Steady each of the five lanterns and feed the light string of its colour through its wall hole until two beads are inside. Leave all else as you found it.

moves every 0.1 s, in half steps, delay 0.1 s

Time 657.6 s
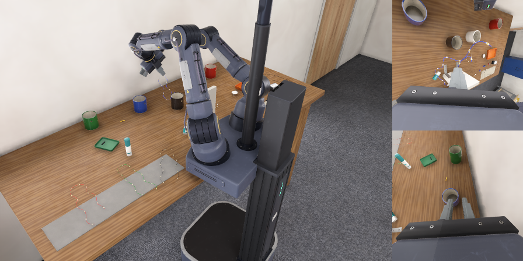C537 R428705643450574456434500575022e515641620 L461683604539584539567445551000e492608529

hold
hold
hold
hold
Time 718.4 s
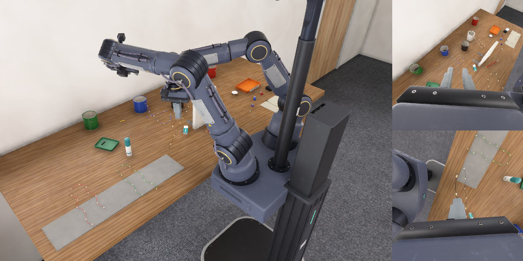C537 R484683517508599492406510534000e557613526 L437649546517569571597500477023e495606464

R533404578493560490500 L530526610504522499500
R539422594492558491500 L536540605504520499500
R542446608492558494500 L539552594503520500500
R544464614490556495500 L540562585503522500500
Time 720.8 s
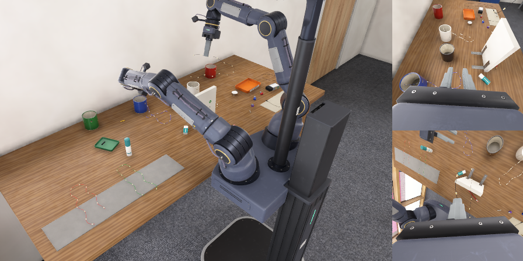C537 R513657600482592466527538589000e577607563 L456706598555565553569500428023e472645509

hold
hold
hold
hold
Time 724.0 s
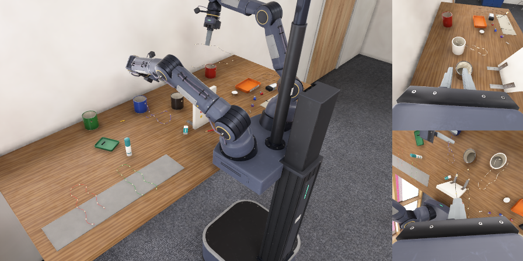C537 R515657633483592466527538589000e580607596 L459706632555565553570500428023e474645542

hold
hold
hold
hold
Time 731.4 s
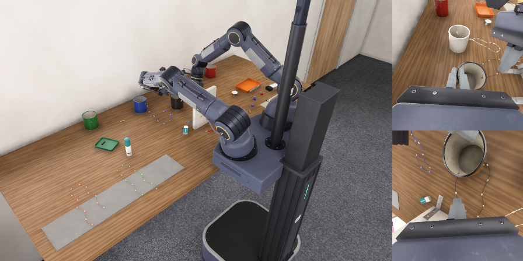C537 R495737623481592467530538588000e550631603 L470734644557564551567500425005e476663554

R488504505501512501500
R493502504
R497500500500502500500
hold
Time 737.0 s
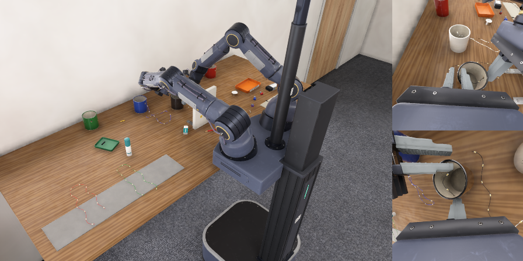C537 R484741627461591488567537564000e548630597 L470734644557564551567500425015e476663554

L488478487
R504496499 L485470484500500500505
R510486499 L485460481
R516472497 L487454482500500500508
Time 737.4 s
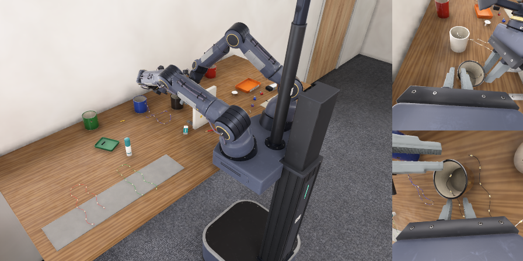C537 R484741627461592488567537564026e548630597 L468731642557564551567500425015e475660552

R522454494 L489454485
R523444493 L494462487500500500509
R520448492 L496470490
R513464494 L499482493
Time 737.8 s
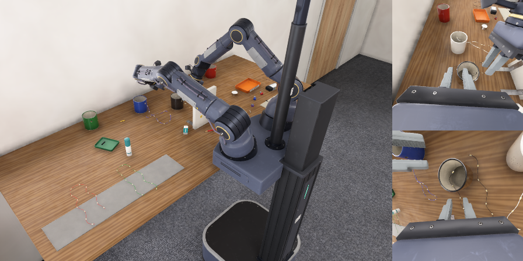C537 R488732626461591488567537564026e553624595 L465721639557564551567501426024e475655549

R507480496 L500490497
R504492499
L501498499
hold
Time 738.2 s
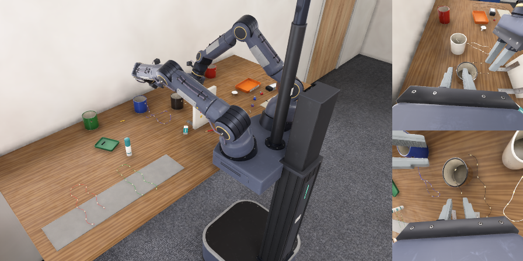C537 R489728625461591488568537564026e555621593 L464719638557564551567500426024e475654548

L502498496
L501494489
L497490476
L495484459
L494482452
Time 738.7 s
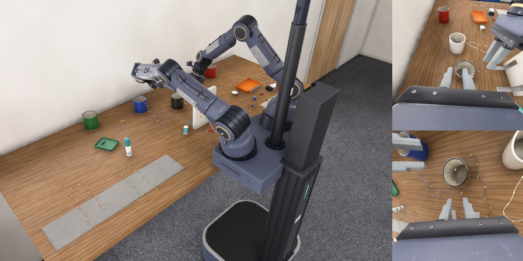C537 R489728625461591488567537564026e555621593 L463718635557564551567500426024e474652546

L494482457
L497488470
L501494483
hold
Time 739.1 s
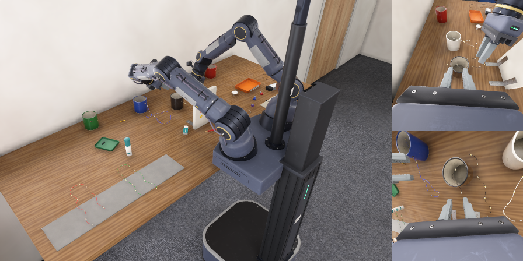C537 R489728625461592488567537564026e555621593 L462715627557564552567501426024e473645540

L501498499
hold
R504498499 L503500497499502501500
R514490506504496502500 L509502483496508504500
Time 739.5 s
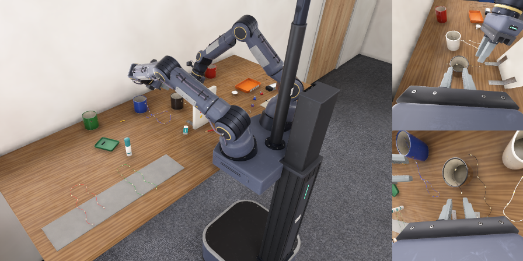C537 R489728625461592488567537564026e555621593 L462715627557564551567500426024e473645540

R529482514508492503500 L517506465494514508500
R550468525515488505500 L527510440489524515500
R568458536521486508497 L535516417486534523493
R581448545525482510500 L543522399484544530500
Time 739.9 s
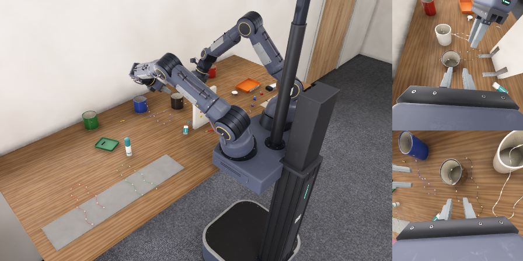C537 R496723629460591493562533571026e560617594 L466717618557571540556501417024e474641538

R591444550528478510500 L546524388484550533492
R592440551529476511500 L544524382485552538500
R594438553529476514500 L543524380487552539500
R592438551526478514500 L542524383492552539500
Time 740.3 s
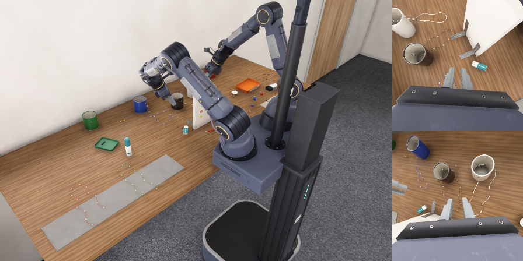C537 R515711640452588504547522585023e580606596 L474722595547587514525502403016e481628533

R592438551526478517500 L541524384495552539500
R591438550526478517500 L541522387498552540500
R590440548525478518500 L541522390501550540500
R580444541522480518500 L536518403504546534500
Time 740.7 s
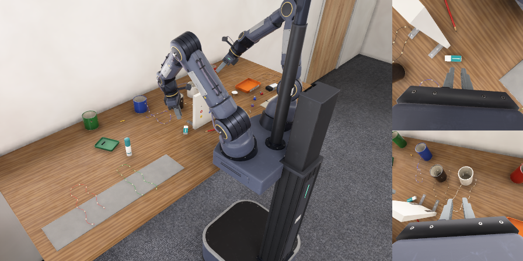C537 R534698651441580512531509595023e606602598 L483728571522598499487502401016e492615524

R568452536518482516500 L528514418504538529500
R551464527514486512500 L520510439505528520500
R532478517508492506500 L515506462504518513500
R514488506504496502500 L507504480501510507500
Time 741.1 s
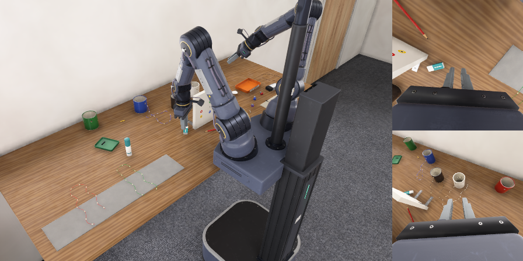C537 R547690657431571513519501598023e620602596 L488730556503600499463501407016e500607516

R504494502501498501500 L503502492
hold
hold
hold
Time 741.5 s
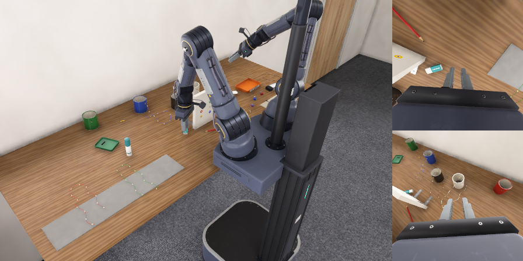C537 R548689658430571513518500598023e621602596 L489731555501600499460500408016e502606515

hold
L500498497
R500498494
hold
L500500497
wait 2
B499502500
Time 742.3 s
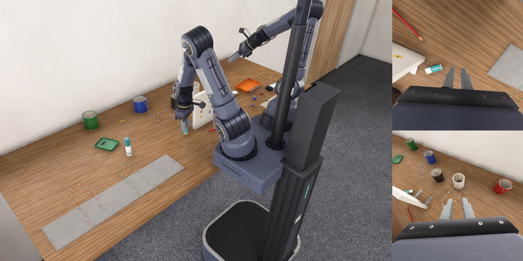C537 R548689658430571513518500598023e622602596 L489731554501600499460500408016e502606515

B497510500
R500498497 B494522500
B491534500
B488543500
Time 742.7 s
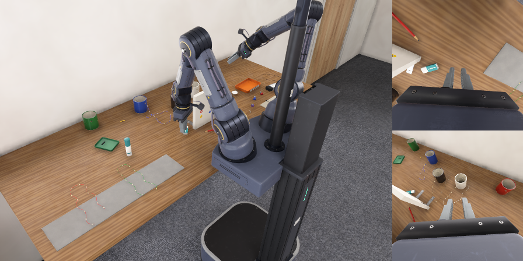C537 R545689653430571513518500598023e619602592 L486731550501600499460500408016e499606511

B485551500
B483559500
B482563500
B481567500
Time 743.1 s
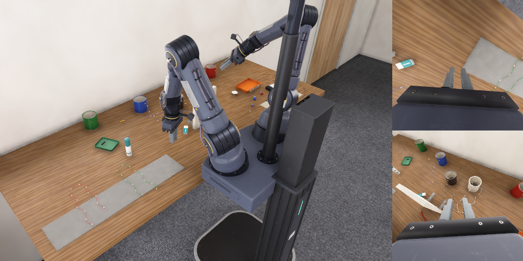C537 R535689636430571513518500598023e609602573 L476731532501600499460500408016e489606492

B481567500
B482565500
B483559500
B485553500
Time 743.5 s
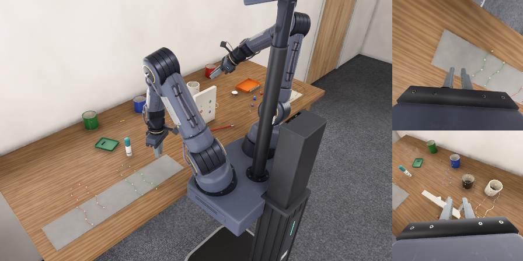C537 R519689608430571513518500598023e595602549 L460731504501600500460500408016e475606468

B487544500
B490535500
B493524500
B497512500
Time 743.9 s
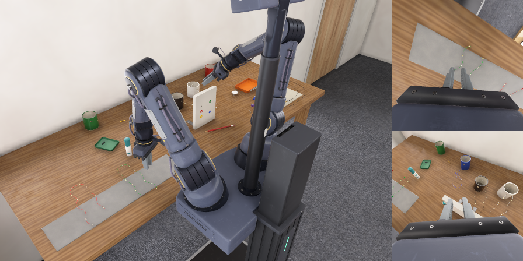C537 R510689592430571513518500598023e585602531 L451731489501600500460500408016e465606451

hold
hold
hold
hold
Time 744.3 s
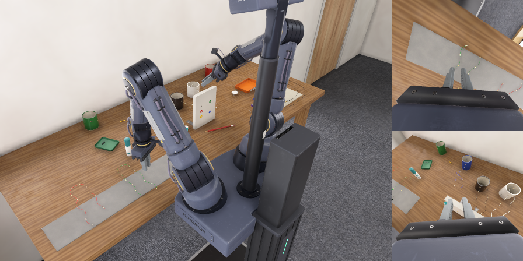C537 R509689591430571513518500598023e583602529 L450731488501600499460500408016e463606448

L500516494500502500500
L502538496500504500500
L500562494500506500500
L499574496
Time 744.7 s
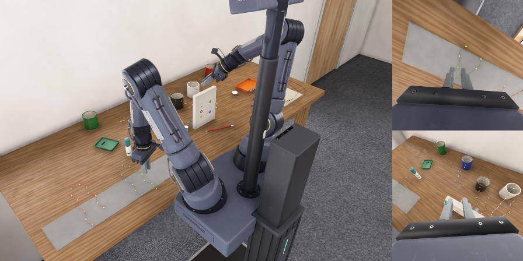C537 R509689591430571513518500598023e583602529 L450736487501600499458500409016e462608451

L500566494500504500500
L500546497
L501522499
L501508499
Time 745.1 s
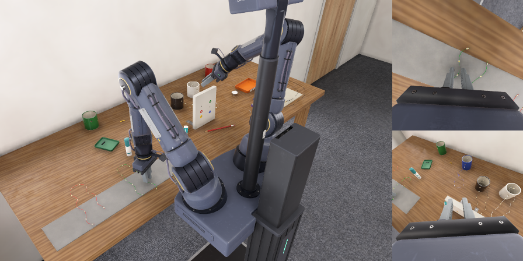C537 R509689591430571513518500598023e583602529 L450749487501600499456500410016e456615463

hold
hold
L502500496
L505504493
L505506493
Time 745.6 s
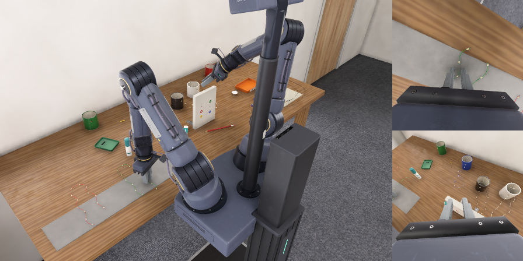C537 R509689591430571513518500598023e583602529 L450749486501600499456500410016e456616464

L503508494
L503508497
L501510499
L501510499
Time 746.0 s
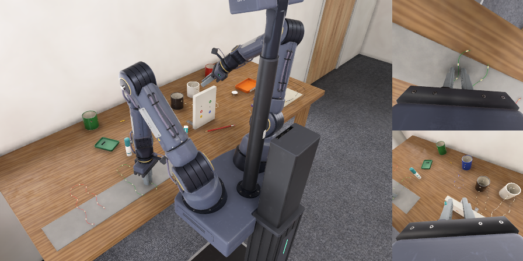C537 R509689591430571513518500598023e583602529 L451751486501600499456500410015e456617466

L501498499
hold
hold
L500500497
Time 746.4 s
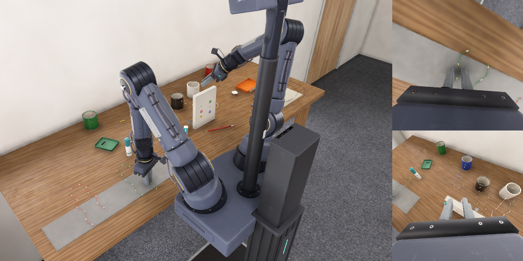C537 R509689591430571513518500598023e583602529 L451751486501600499456500410016e456617466

hold
hold
L501500499
L501502499500500500484
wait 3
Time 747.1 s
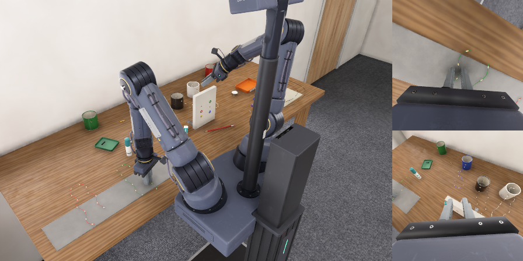C537 R509689591430571513518500598023e583602529 L451751486501600499456500410007e456617466

hold
hold
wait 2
R490500495500498500500 L500484497
R479502492 L500464497
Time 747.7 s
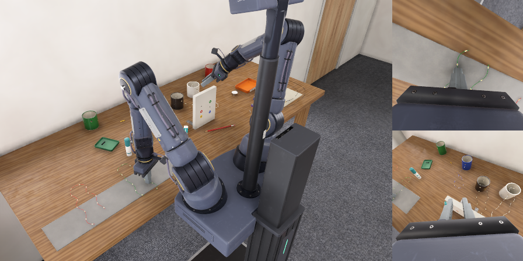C537 R509689591430571513518500598023e583602529 L451751486501600499456500410000e456617466

R465504488501494501500 L501434499
R454506485501492501500 L501410499
R437508481501490501500 L501390499503504500500
R423510478500490503500 L500384500504512499500
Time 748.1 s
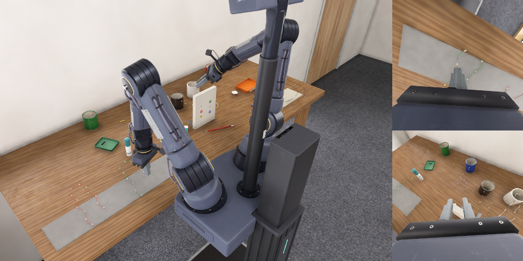C537 R501690589429570510513500599023e579602531 L451736486501600499456500410000e461609454

R416512476500488503500 L501404507510534499500
R415512478500488503500 L504436513516556499500
R415512478501488501500 L503460516518566502500
R411512476500486503500 L502466517518568505500
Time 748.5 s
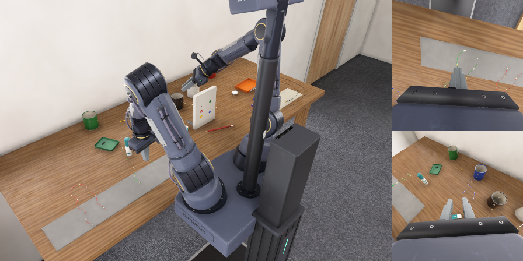C537 R483693584428569503505500600023e569604536 L451718488502600508432507427000e467603434

R413512476500486503500 L503470516518566508500
R413514476500488503500 L503470516521568511500
R413512476500488503500 L504470513521568514500
R415512478500488503500 L501468510519568515500
